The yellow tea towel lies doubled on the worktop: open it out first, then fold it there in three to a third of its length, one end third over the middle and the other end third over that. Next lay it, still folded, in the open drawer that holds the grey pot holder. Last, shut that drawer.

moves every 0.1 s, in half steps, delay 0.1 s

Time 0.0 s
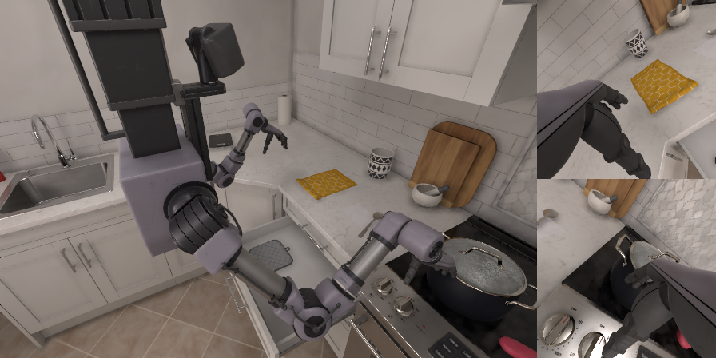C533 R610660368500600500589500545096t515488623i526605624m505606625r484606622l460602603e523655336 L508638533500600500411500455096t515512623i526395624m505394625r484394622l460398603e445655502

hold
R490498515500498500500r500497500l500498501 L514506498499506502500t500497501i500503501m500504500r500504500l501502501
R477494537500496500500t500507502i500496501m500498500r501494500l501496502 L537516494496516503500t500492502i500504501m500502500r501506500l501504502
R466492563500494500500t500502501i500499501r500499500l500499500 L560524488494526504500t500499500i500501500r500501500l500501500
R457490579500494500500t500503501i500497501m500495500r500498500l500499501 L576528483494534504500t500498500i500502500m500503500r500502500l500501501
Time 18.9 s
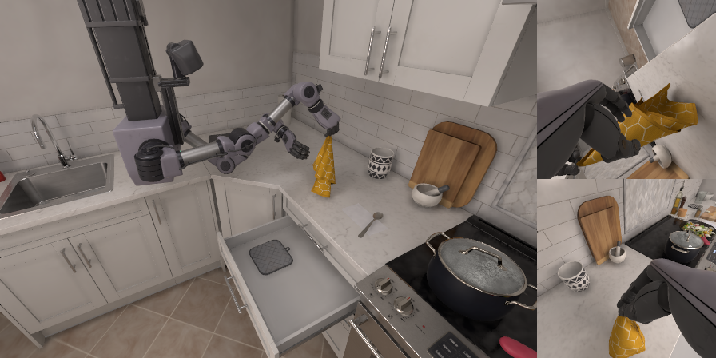C533 R570606514519584551577519439000t514542625i521549625m505552626r489547621l472548609e474606486 L546641528591540487521483596039t515480624i523426625m505426625r487426622l466425610e446659539

hold
hold
hold
hold
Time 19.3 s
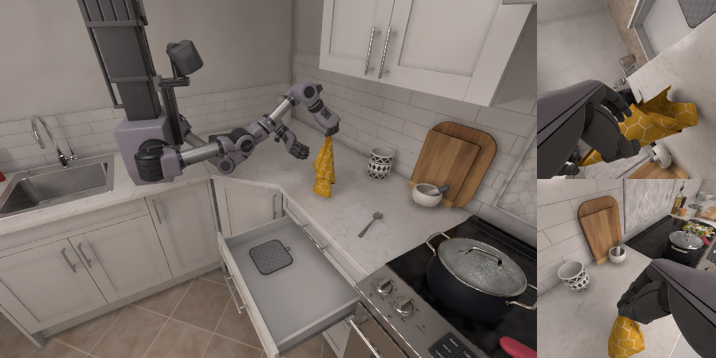C533 R570606514519584551577519439000t514542625i521549625m505552626r489547621l472548609e474606486 L546641528590540487521483596039t515480624i523426625m505426625r487426622l466425610e446659539

hold
hold
hold
hold
hold
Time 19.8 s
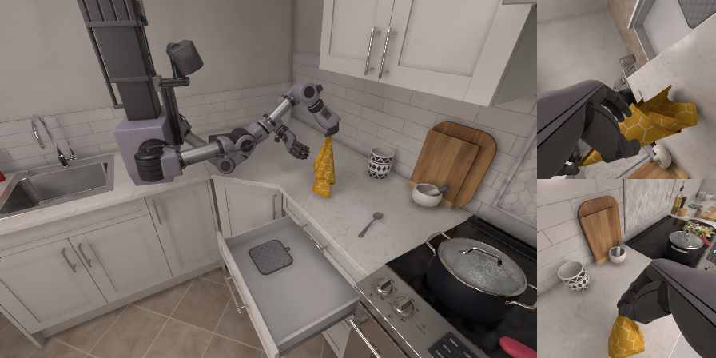C533 R570606514519584551577519439000t514542625i521549625m505552626r489547621l472548609e474606486 L546641528590540487521483596039t515480624i523426625m505426625r487426622l466425610e446659539

R500500500502502501500
R496500498504508505500 L496500503
R494500495507514508500 L492500503497502501500
R489500490510520512500 L489500504494504504500
R488502487512524513500 L488498505493504505500
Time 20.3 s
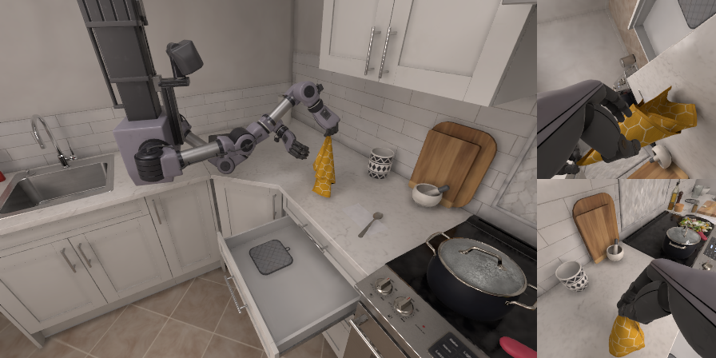C533 R569606513520583553572524435000t514542625i521549625m505552626r489547621l472548609e474605486 L544642529590541485522485596039t515480624i523426625m505426625r487426622l466425610e445660540

R487502486511526514500 L488498505493504505500
R487502486511524514500 L487500504494502504500
R487500486512524515500 L487500504494502504500
R487502486513526514500 L487498504494504504500
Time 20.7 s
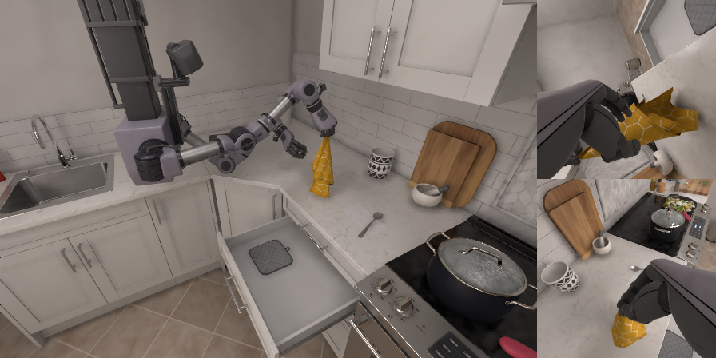C533 R566607510522580556556537426000t514542625i521549625m505552626r489547621l472548609e474604485 L542641530588543482525490596039t515480624i523426625m505426625r487426622l466425610e445662543

R488502489512526515500 L488498505494504504500
R486502488512526515500 L488498505494504504500
R487500486511526514500 L487500504493504505500
R488502487512524513500 L487500504493504505500
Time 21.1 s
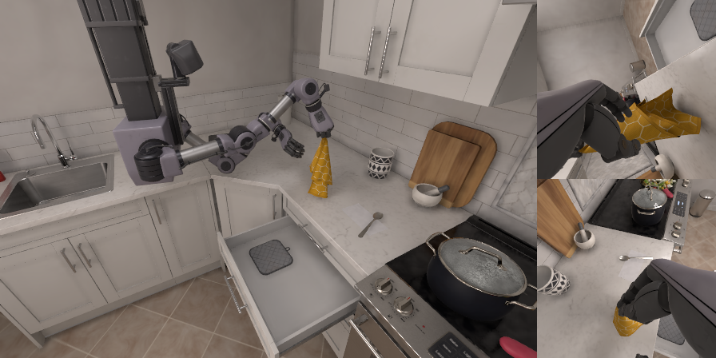C533 R564607508524577559540548422000t514542625i521549625m505552626r489547621l472548609e475602484 L539641530587544478527495596039t515480624i523426625m505426625r487426622l466425610e444662545

R489500490510520512500 L491500504494502504500
R493500492507514508500 L495500502
R497500496 L497500501497500501500
hold
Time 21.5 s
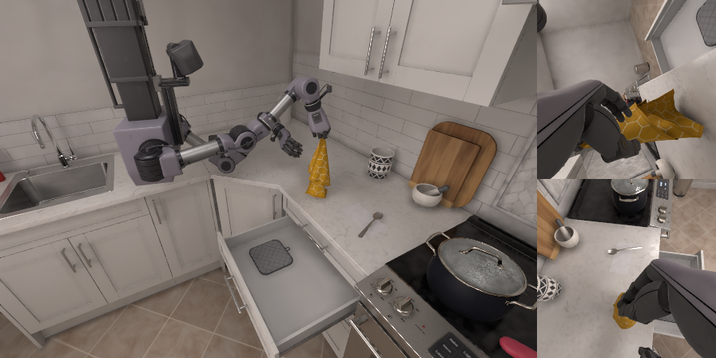C533 R562607506527575561524556420000t514542625i521549625m505552626r489547621l472548609e475602483 L537641531585545475529499596039t515480624i523426625m505426625r487426622l466425610e444664548

R499500502499500502500
hold
R500500500500500500500
hold
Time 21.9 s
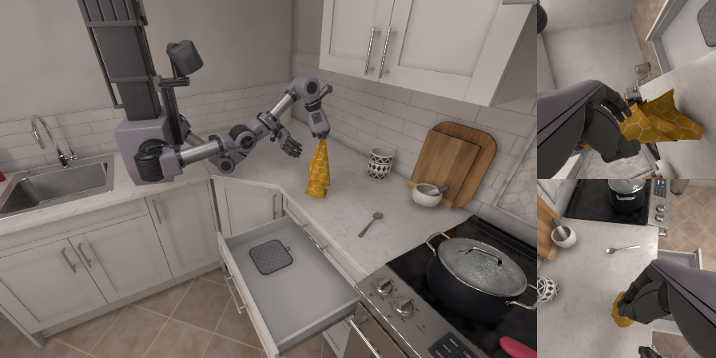C533 R561607506527575560523556420000t514542625i521549625m505552626r489547621l472548609e475601483 L537641531585545474529500596039t515480624i523426625m505426625r487426622l466425610e444664548

hold
hold
hold
hold
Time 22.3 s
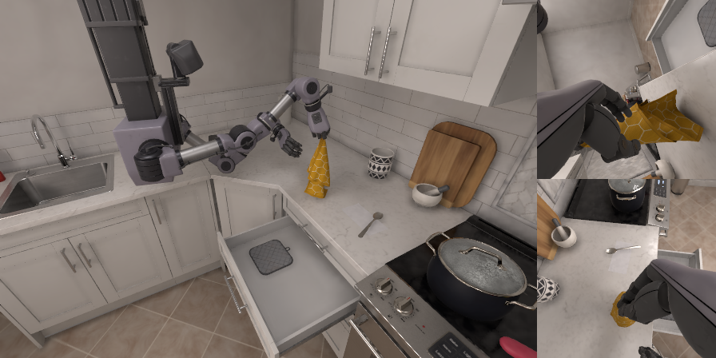C533 R561607506527575560523556420000t514542625i521549625m505552626r489547621l472548609e475601483 L537641531585545474529500596039t515480624i523426625m505426625r487426622l466425610e444664548

hold
hold
hold
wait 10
R500494500 L500494500
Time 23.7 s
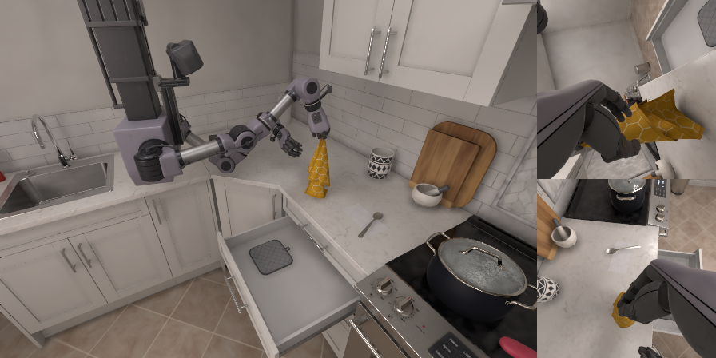C533 R561607506527575560523556420000t514542625i521549625m505552626r489547621l472548609e475601483 L537641531585545474529500596039t515480624i523426625m505426625r487426622l466425610e444664548

R500480500e500482500 L500482500e500482500
R500466500e500468500 L500466500e500466500
R500458500e500460500 L500458500e500458500
R500466500e500466500 L500466500e500464500
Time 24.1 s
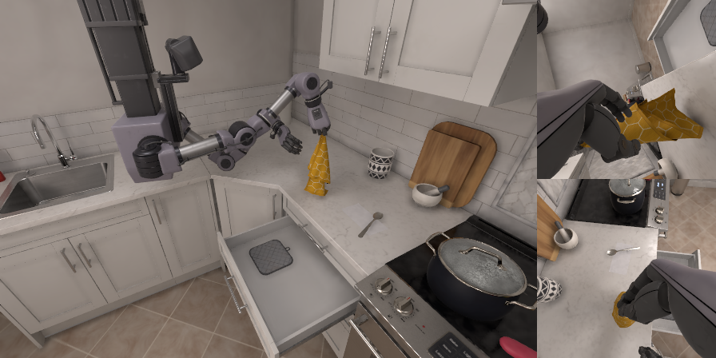C533 R561602506527575560523556420000t514542625i521549625m505552626r489547621l472548609e475598483 L537636531585545474529500596039t515480624i523426625m505426625r487426622l466425610e444660548

R500476500 L500478500e500476500
R500492500
hold
hold
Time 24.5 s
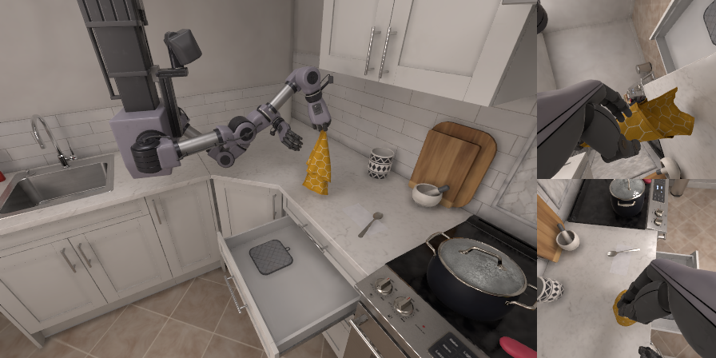C533 R561598506527575560523556420000t514542625i521549625m505552626r489547621l472548609e475593483 L537633531585546474529500596039t515480624i523426625m505426625r487426622l466425610e444655548

hold
hold
hold
hold
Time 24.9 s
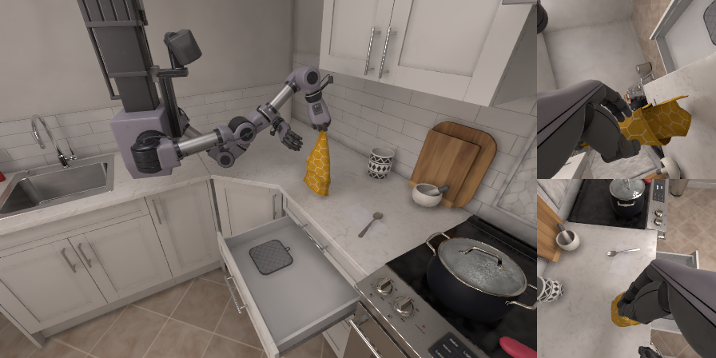C533 R561598506527575560523556420000t514542625i521549625m505552626r489547621l472548609e475593483 L537632531585545474529500596039t515480624i523426625m505426625r487426622l466425610e444655548

hold
hold
hold
hold
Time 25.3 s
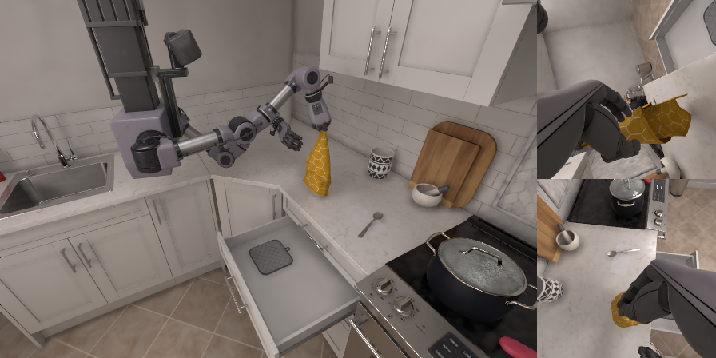C533 R561598506527575560523556420000t514542625i521549625m505552626r489547621l472548609e475593483 L537632531585545474529500596039t515480624i523426625m505426625r487426622l466425610e444655548

hold
hold
hold
hold
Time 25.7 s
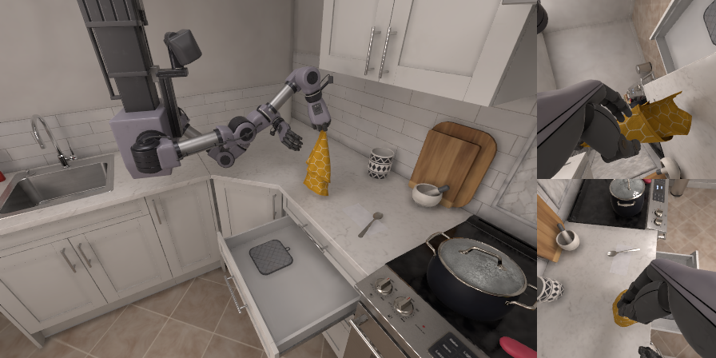C533 R561598506527575560523556420000t514542625i521549625m505552626r489547621l472548609e475593483 L537632531585545474529500596039t515480624i523426625m505426625r487426622l466425610e444655548

hold
hold
hold
hold
